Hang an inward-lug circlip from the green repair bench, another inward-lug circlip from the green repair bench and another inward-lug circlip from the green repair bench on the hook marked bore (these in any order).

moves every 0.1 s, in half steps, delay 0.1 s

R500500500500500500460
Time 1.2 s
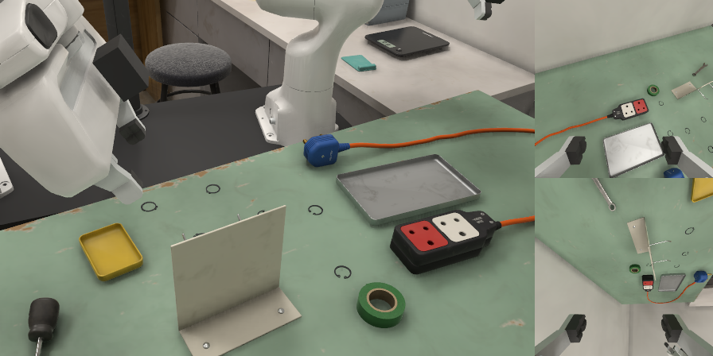C537 R476562338551586503483507598080e387494434 L587554416500567426401491492080e558529566

R502504504497496501460
R504510509495492501460
R507516519492486502500
R510520522489480503460
R513526529488474504460
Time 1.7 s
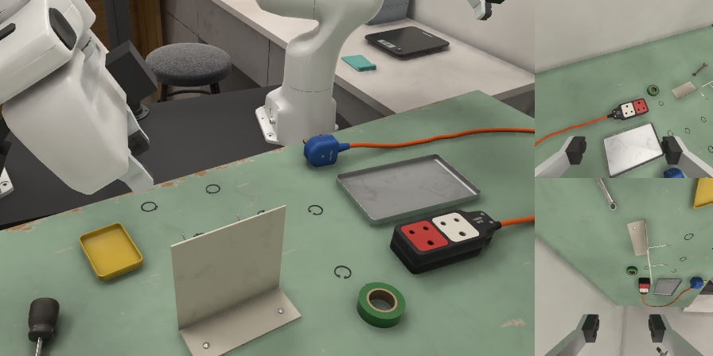C537 R477565340550587503474512596041e387494435 L587554416500567426401491492080e558529566

R514532534485470505475
R517534538484470504500
R518534539484468504500
R517534538482468506500
R518534536482468506500
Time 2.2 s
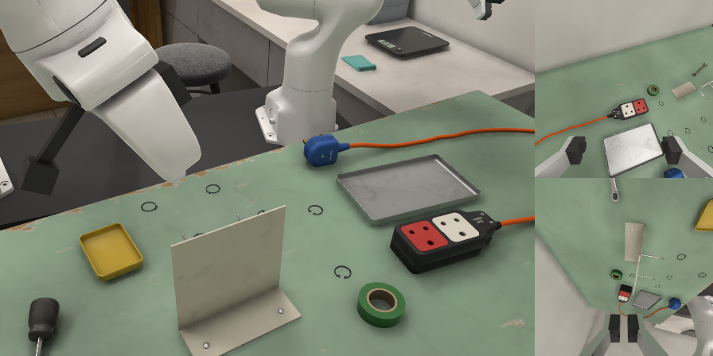C537 R481574350545589503447524582007e386494436 L587554416500567426401491492080e558529566

R518534539482468506500e504502505
R516534535484468504500
R517534538482468503500
R517536538481468505500
R516536540482468506500
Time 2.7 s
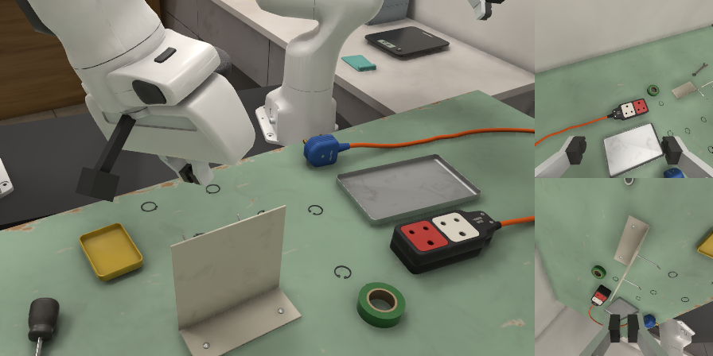C537 R486583360540592501424533556007e387494435 L586554416501567426401491492080e558529566

R517534538484468504500
R516534535484470504500
R517534538482470506500
R518534539482468506500
R517536538484468504500
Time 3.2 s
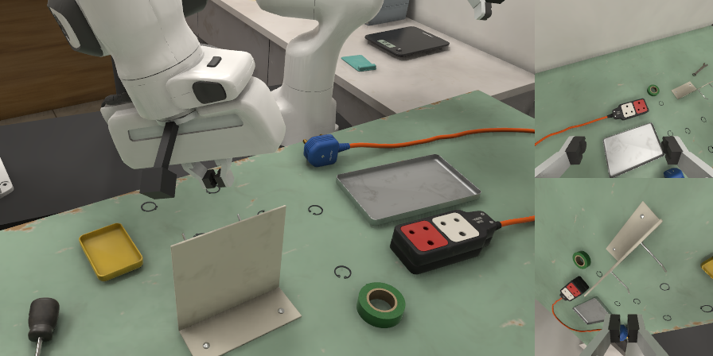C537 R491593371535593497409535524007e388494434 L587554416501567426401491491080e558529566

R515536537482468503500
R515534537481468505500
R517534538482468506500
R519534537484468504500
R518534536484468504500
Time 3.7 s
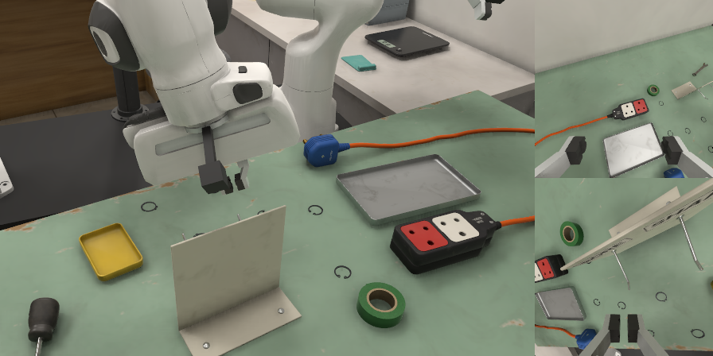C537 R496602381533594492406532488007e395497440 L587554416501567426401491491080e558529566

R517534538482468506500
R517534538482468506500
R517534538484468504500
R517534538482468503500
R517534538482468503500
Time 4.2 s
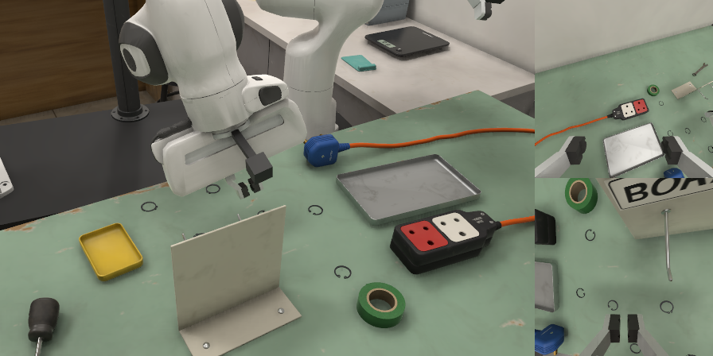C537 R500612391532594486414523455007e403501446 L587554416501567426401491491080e558529566

R517536538484468504500
R515536533484468504500
R514536532484468504500
R509536527482468506500
R507534519484472504500
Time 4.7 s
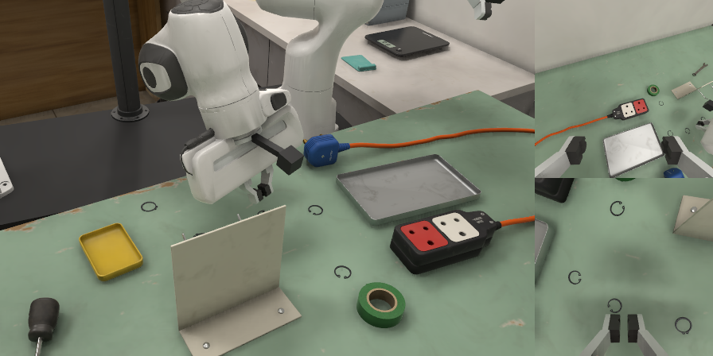C537 R505622401533593481432509427007e409507451 L587554416501567426401491491080e558529566

R505530510486476503500
R502524504490480501500
R501516503493486500500
R500510500495492501500
R502506501497496501500
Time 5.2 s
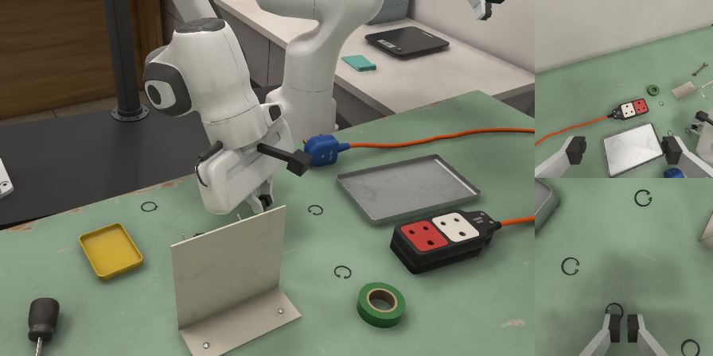C537 R505628403534591477447499415007e414511451 L587554416501567426401492491080e558529566

R500502500
hold
hold
hold
hold
R500506500
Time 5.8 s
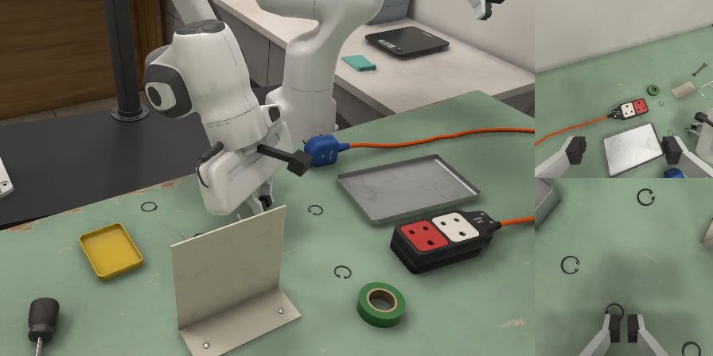C537 R506629403534591477448498415007e415511451 L587554416501567426401491492080e558529566

R500510500
R499512502
R499510502
R500510500
R500510500
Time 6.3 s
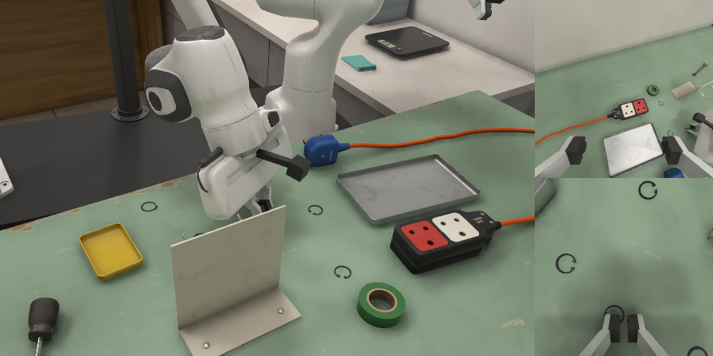C537 R505631403534591477448498415007e416512451 L587554416501567426401491491080e558529566

R501510503
R500508500
R500506500
hold
R500502500
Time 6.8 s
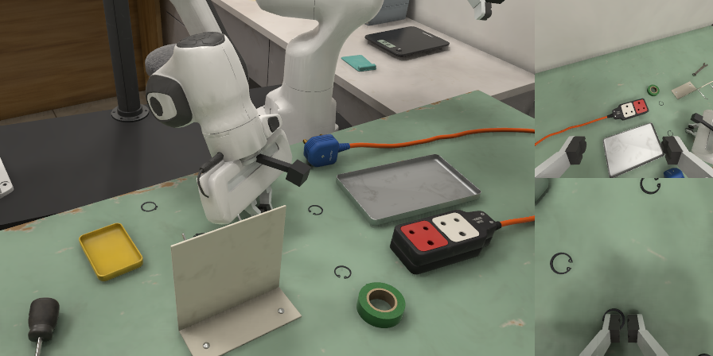C537 R505633404534591477448498415007e418513450 L587554416501567426401491492080e558529566

R498504499
R500504500
R500504500
R500504500
R500500500
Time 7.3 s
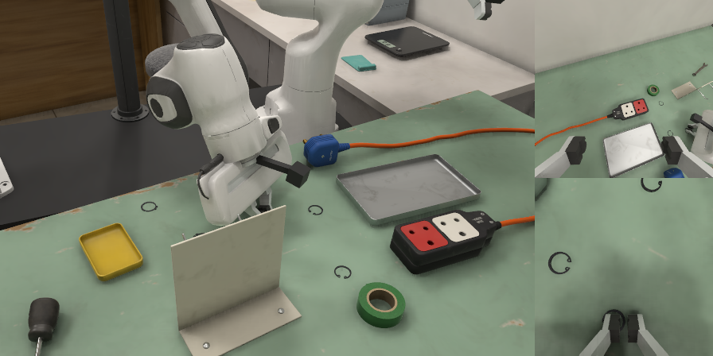C537 R505634404534591477448498415007e418514450 L587554416501567426401491492080e558529566

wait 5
R500502500
hold
R497502505
R494502510
R491504518
R490504524
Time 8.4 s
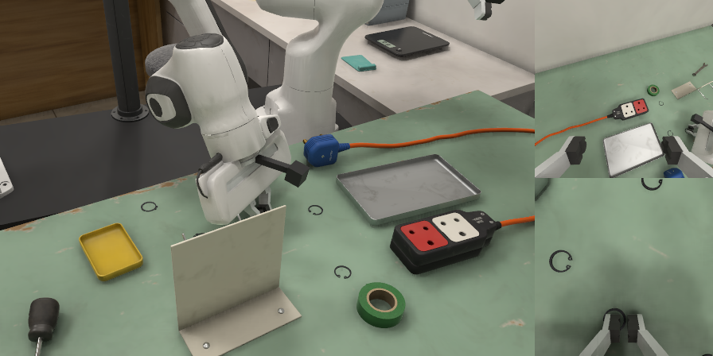C537 R505634404535591477448498415007e418513450 L587554416500567426401491492080e558529566

R486504534
R482504541
R480504544
R477504549
R476504551
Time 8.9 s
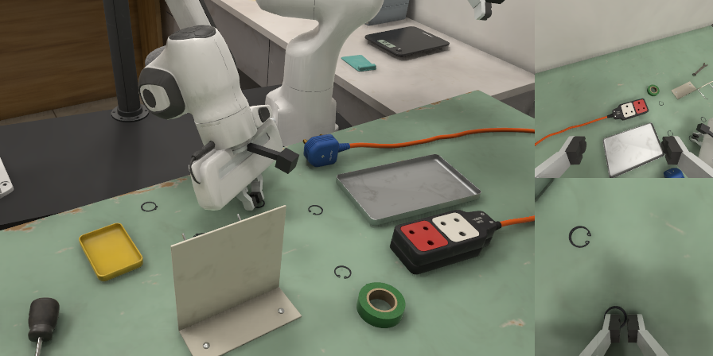C537 R501634413535591477448499415007e414512455 L587554416500567426401491492080e558529566

R478506552501500503500
R478504552
R476504551
R479504550499498502500
R480504549499496502500
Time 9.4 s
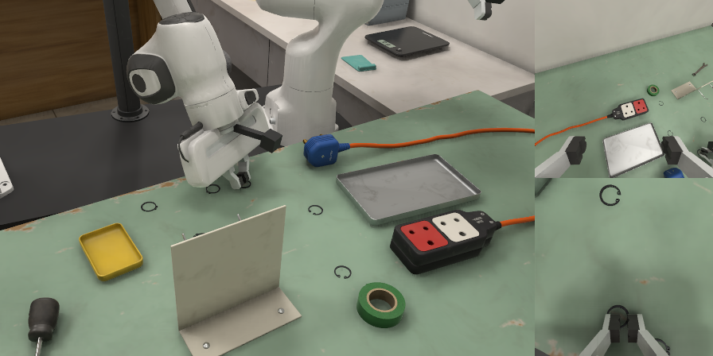C537 R495634427534591478448499415007e408511464 L587554416500567426401491492080e558529566

R482504545499492502500
R483504539501490503500
R487504529502490501500
R490504524500490500500
R495504516500492500500
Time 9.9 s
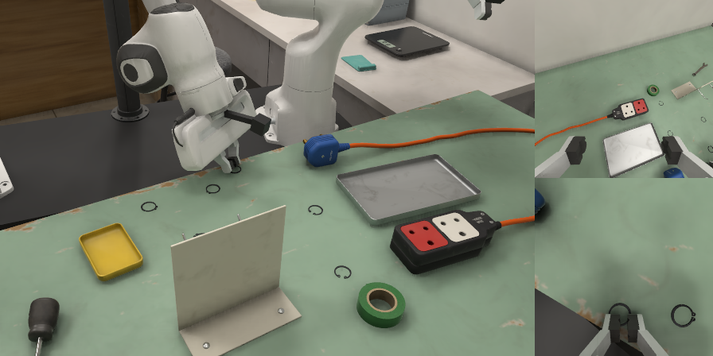C537 R491634438535591480454499411007e403509467 L587554416500567426401491492080e558529566

R495504511
R497502505
R498500503499498502500
R500496500
R501492498
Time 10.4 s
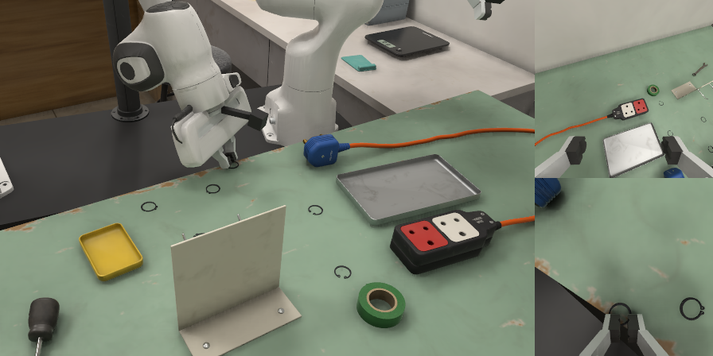C537 R490634441536591481457498410007e402508467 L587554416501567426401491492080e558529566

R501490503493496503500
R500492504482490506500
R499492506475484506500
R499492506473482507500
R499492506471484508500
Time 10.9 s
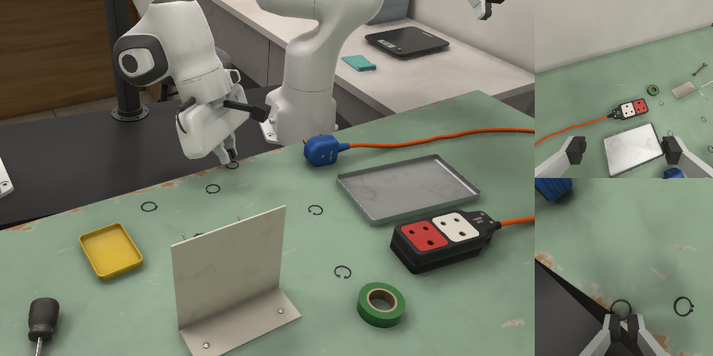C537 R490632441534590474464487407007e397511477 L587554416500567426401491492080e558529566

R499492509473484507500
R501496503484490504500e481520531
R500498500e498500499
R501500498498500499532e505490489
R499500502491494504500
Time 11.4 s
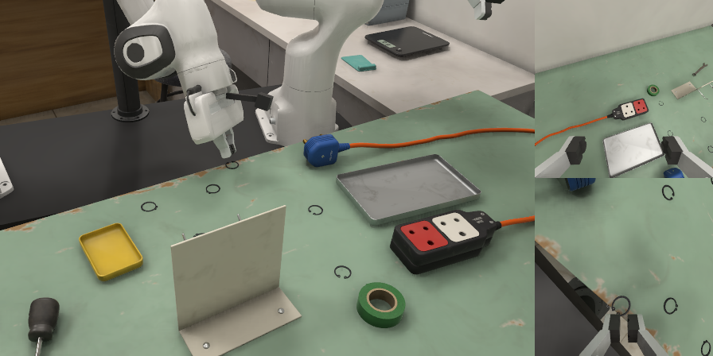C537 R489630442533586462476468408007e390517488 L587554416500567426401491492080e558529566

R498498503480486506500
R498496508473482507500
R498498508471482508500
R500498507471482508500
R499498506471482508500
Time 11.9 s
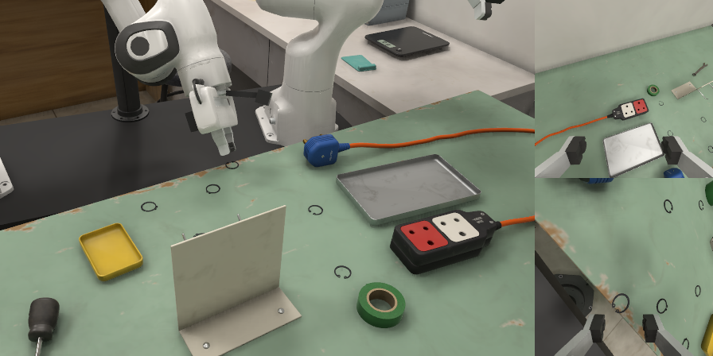C537 R489630444533580450489451414039e385524496 L587554416500567426401491492080e558529566

R498498508470482507500
R498500508470482507500
R498500508471482508500e476536525
R499500506471482508500e479532520
R500500504471482508500
